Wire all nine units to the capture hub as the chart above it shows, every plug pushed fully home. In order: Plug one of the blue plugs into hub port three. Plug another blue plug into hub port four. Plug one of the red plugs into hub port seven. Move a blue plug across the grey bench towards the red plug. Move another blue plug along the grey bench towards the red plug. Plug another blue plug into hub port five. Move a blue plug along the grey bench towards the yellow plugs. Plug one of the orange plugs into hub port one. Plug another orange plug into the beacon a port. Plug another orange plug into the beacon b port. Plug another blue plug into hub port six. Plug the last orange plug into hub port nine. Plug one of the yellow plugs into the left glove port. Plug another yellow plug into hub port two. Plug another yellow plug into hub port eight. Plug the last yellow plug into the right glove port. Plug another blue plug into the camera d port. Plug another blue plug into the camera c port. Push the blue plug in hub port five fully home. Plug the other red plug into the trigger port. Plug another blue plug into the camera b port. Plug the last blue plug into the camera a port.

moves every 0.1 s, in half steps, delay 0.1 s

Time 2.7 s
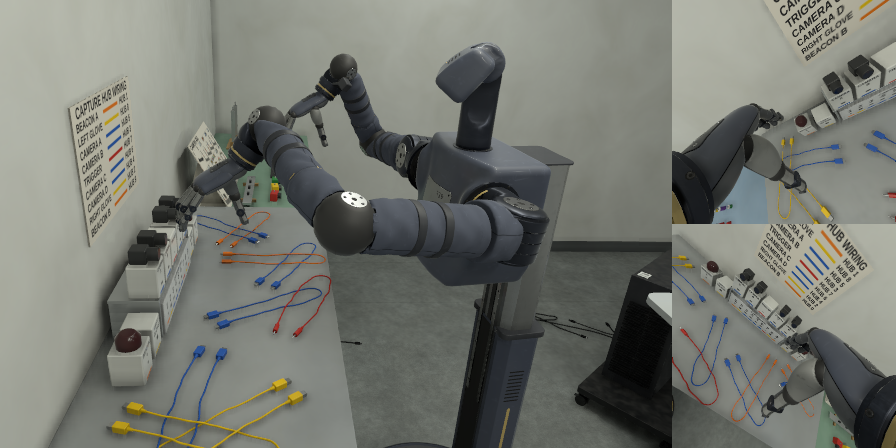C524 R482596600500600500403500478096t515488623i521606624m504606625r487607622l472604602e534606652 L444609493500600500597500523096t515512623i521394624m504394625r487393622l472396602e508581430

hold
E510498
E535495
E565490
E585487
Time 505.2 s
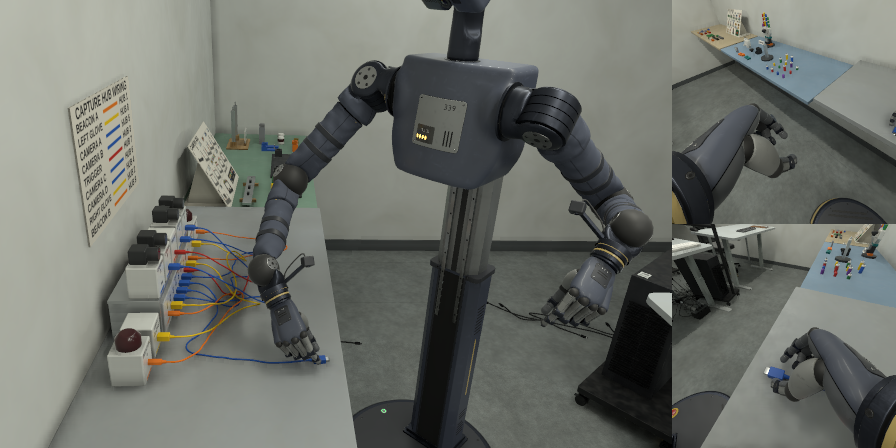C524 R497688496553585507512500401017t515524625i515569626m506543574r490540565l478539559e474619589 L606636462451585518535500594017t515476624i515431626m506457574r491460566l479461560e669610548

R474476497
R472480496
R474482497
R482486499
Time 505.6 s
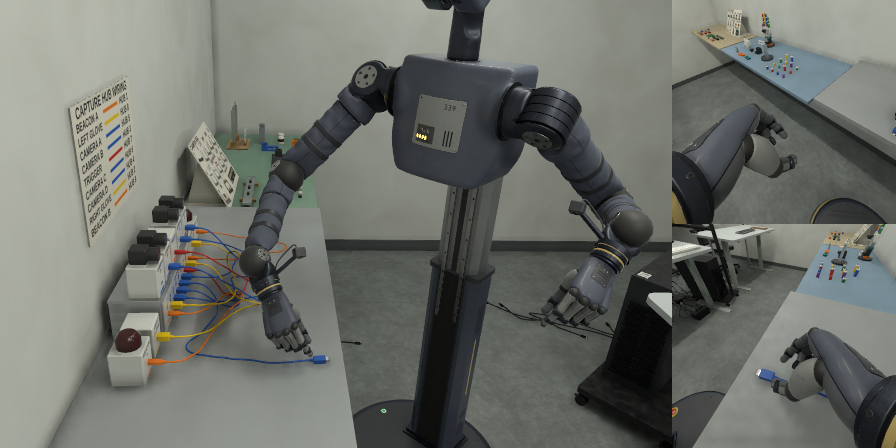C524 R492683495553585507512500401017t515525625i515569626m506544574r490540566l478539559e471617589 L606636462451585518535500594017t515476624i515431626m506457574r491460566l479461560e669610548

R493494500
hold
hold
R517508503500498496500
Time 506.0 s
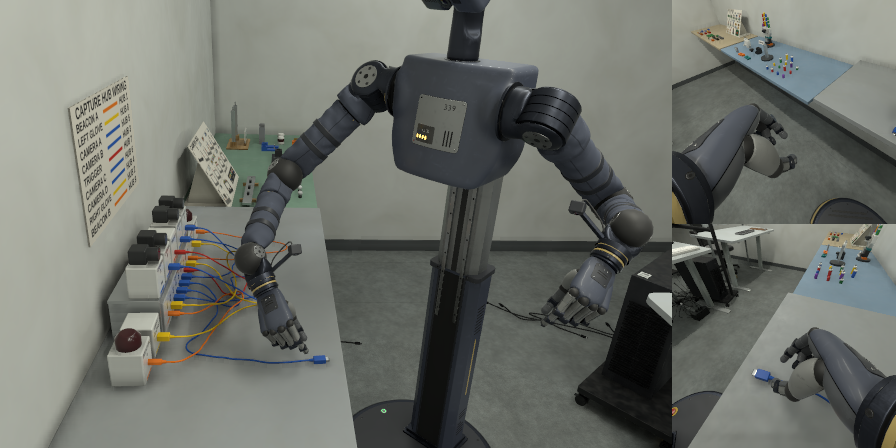C524 R490682495553585507512500401017t515525625i515569626m506544574r490540566l478539559e471616589 L606636462451585518535500594017t515476624i515431626m506457574r491460566l479461560e669610548

R532516504500496491500
R534526505501496487500
R526532503501496487500
R517532503500496491500
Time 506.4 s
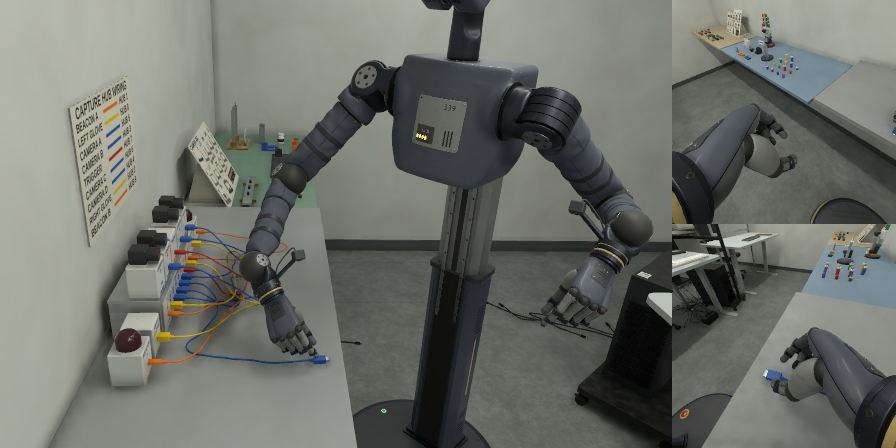C524 R496686496559580509515500401017t515525625i515569626m506544574r490540566l478539559e474618588 L606636462451585518535500594017t515476624i515431626m506457574r491460566l479461560e669610548

R508528502
R503520502
R500514500
R500510500
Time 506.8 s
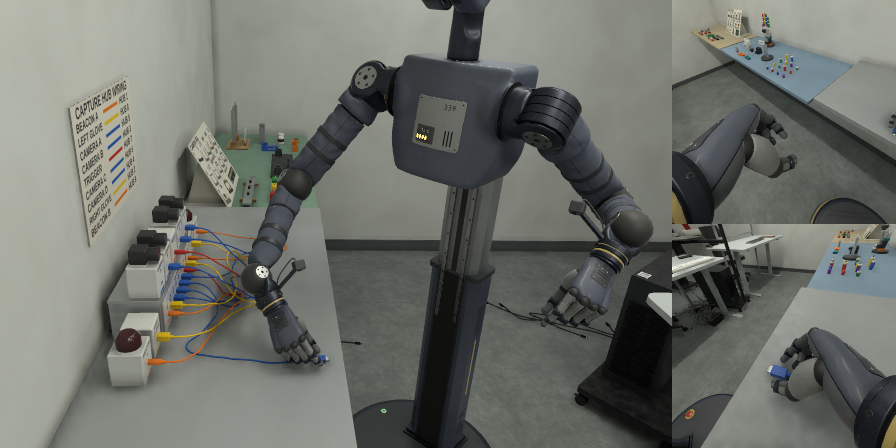C524 R498691496561579510516499401017t515525625i515569626m506544574r490540566l478539559e477621585 L606636462451585518535500594017t515476624i515431626m506457574r491460566l479461560e669610548

R500508500
hold
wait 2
Rt499506500i500494500
hold
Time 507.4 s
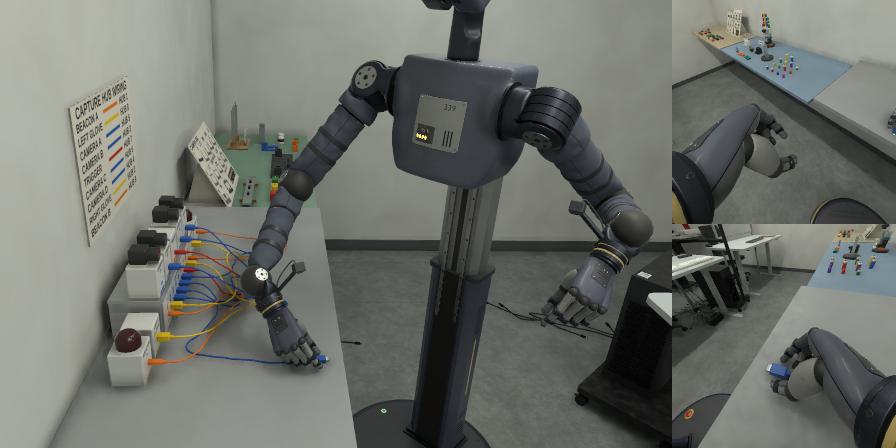C524 R498692496561579510516500401017t516524625i515569626m506544574r490540566l478539559e478621584 L606636462451585518535500594017t515476624i515431626m506457574r491460566l479461560e669610548

Ri500493500
Rt499506500i501493500
Rt499505500i501493500
Rt499506499i501493499
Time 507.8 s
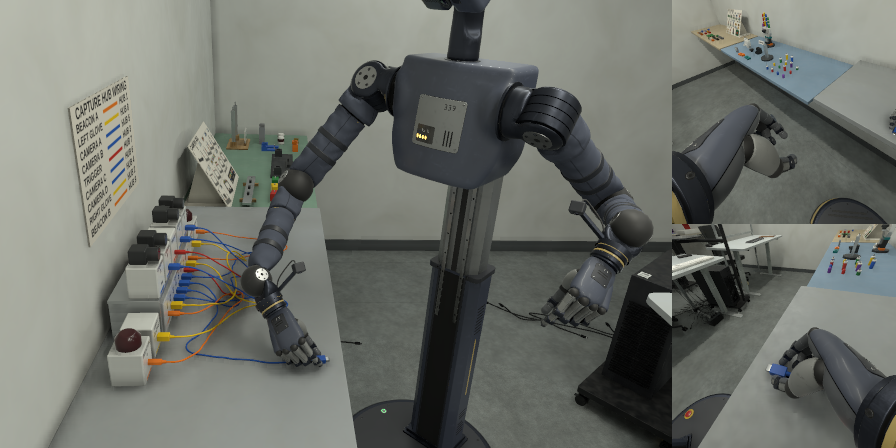C524 R498692496561579510516499401008t516530625i516562626m506544574r490540566l478539559e478621584 L606636462451585518535500594017t515476624i515431626m506457574r491460566l479461560e669610548

Rt499510497i501490497
Rt501526490i504475489m500500497r500501498l501501498
Rt504539480i508463478r500500497
Rt504542477i508461475m500500497r500500497l501501497
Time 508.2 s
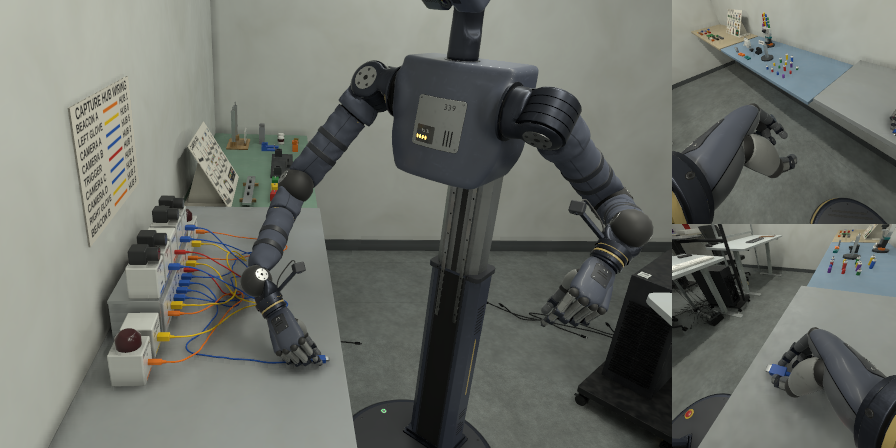C524 R498692496561579510516499401005t516531625i516559626m506544573r490540565l479539559e478621584 L606636462451585518535500594017t515476624i515431626m506457574r491460566l479461560e669610548

Rt504542477i508460474m500500497r500500497
Ri509460475m500500497r500500497l500500498
Rt504541478m500500497r500500497l500500498
Rm500500497r500500497l500500498
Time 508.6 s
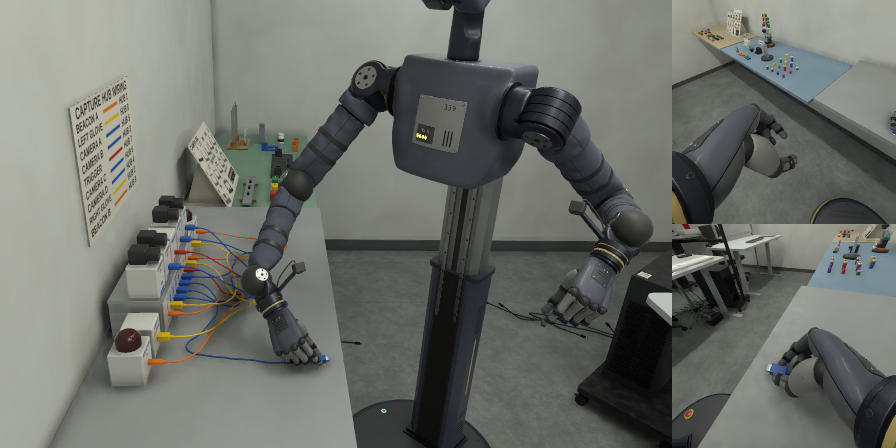C524 R498693496561579510516499401003t516533624i516559626m506544569r490540562l479540556e478622584 L606636462451585518535500594017t515476624i515431626m506457574r491460566l479461560e669610548

hold
Rm500500497r500501497l500501498
hold
Rm500500497l500501498
hold
Rm499496499r500497501l502497502
hold
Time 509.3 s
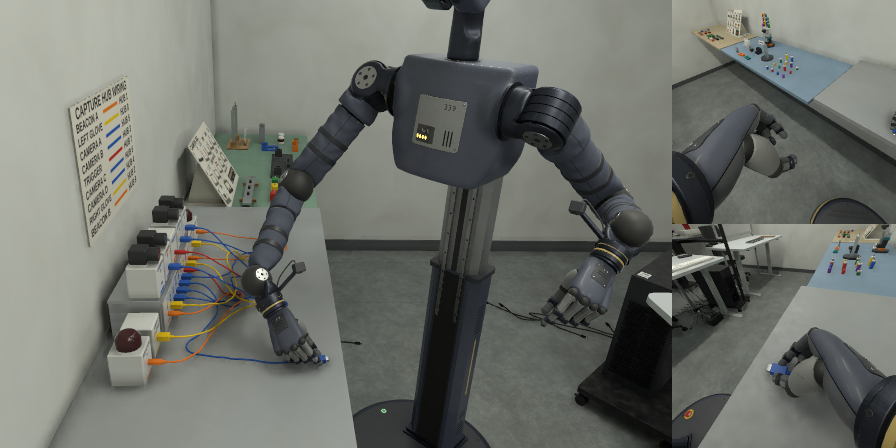C524 R498692496561579509516499401003t516533624i516559626m507544564r490541557l478541552e478622584 L606636462451585518535500594017t515476624i515431626m506457574r491460566l479461560e669610548

hold
hold
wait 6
R500498500
R500494500
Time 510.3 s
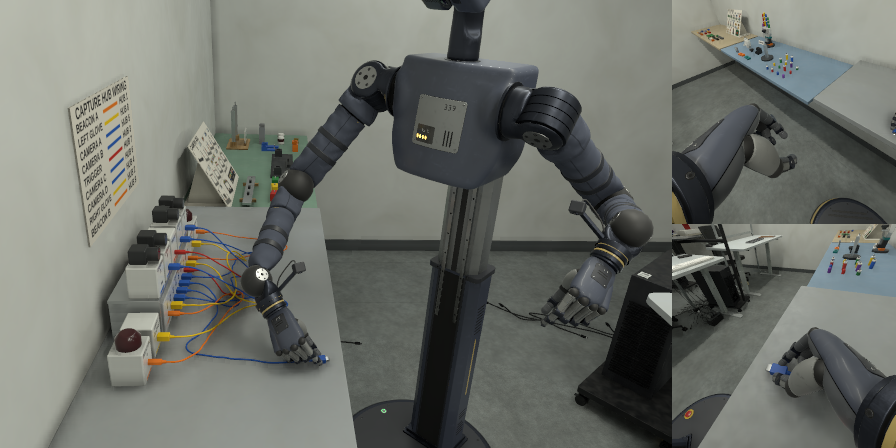C524 R498692496561579509516499401001t516533624i516559626m506540564r491538559l480538554e478622584 L606636462451585518535500594017t515476624i515431626m506457574r491460566l479461560e669610548

R500486500
R497478501500502500500
R487460502502504501500
R475446507503510502500e462472531
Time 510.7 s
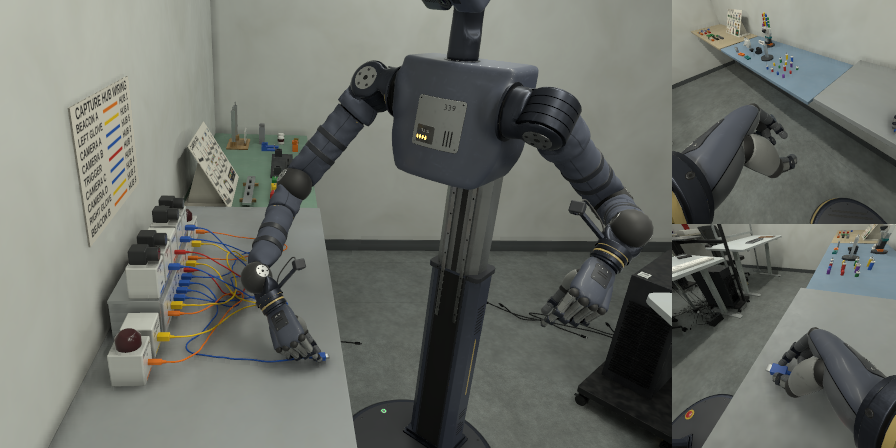C524 R498690496561579509515500401001t516534624i516559626m506540564r491538559l480538554e477621586 L606636462451585518535500594017t515476624i515431626m506457574r491460566l479461560e669610548

R465444510506522506500e458466545
R456450512508534507500e463468557
R454456515509540505500
R456460516507544504500
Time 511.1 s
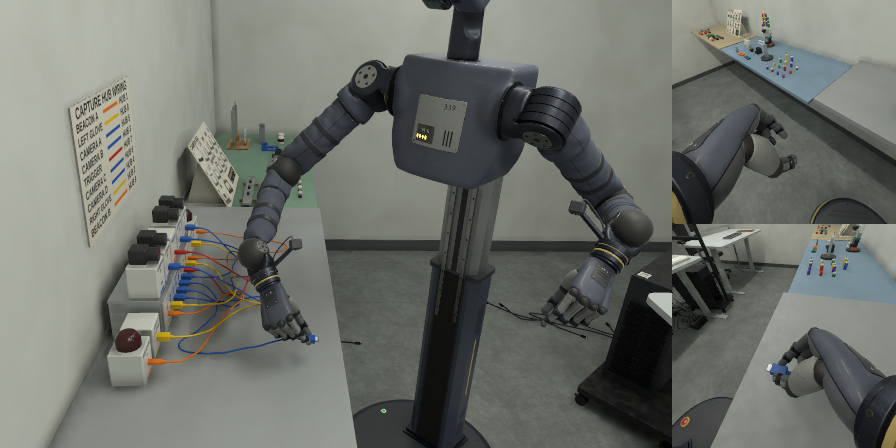C524 R490678498559581503499504400001t516534624i516559626m506540564r491538559l480538554e468614596 L606636462451585518535500594017t515476624i515431626m506457574r491460566l479461560e669609548

R457466515505544503500
R459472516503544502500
R462474515503544499500
R463476516501544498500
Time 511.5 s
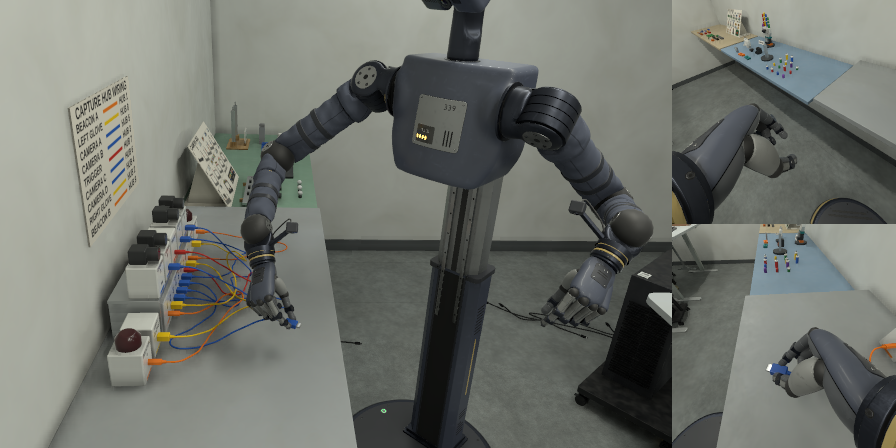C524 R480670501554583487466508406001t516534624i516559626m506540564r491538559l480538554e464608607 L606636462451585518535500594017t515476624i515431626m506457574r491460566l479461560e669610548

R463478516500544500500
R466482515500544500500
R468484516500544500500
R468486516500544500500
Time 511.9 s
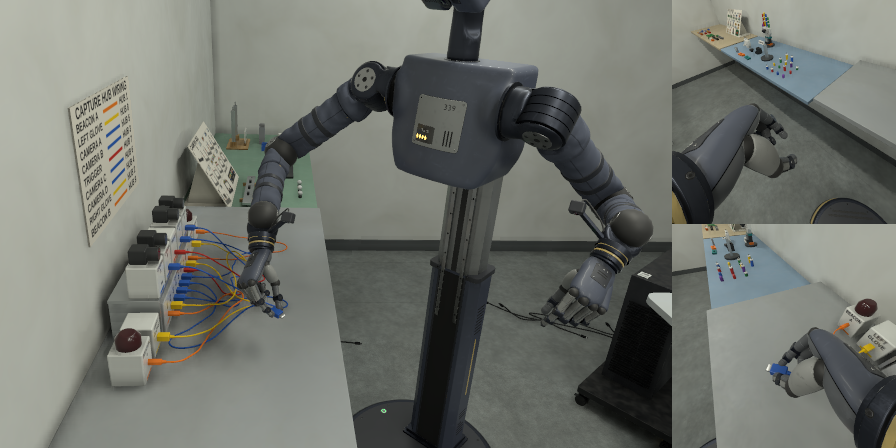C524 R472665504548583470437508423001t516534624i516559626m506540564r491538559l480538554e466609616 L606636462451585518535500594017t515476624i515431626m506457574r491460566l479461560e669610548

R469486514498544499500
R469488514498546499500
R471488514499546502500
R471490514499544502500
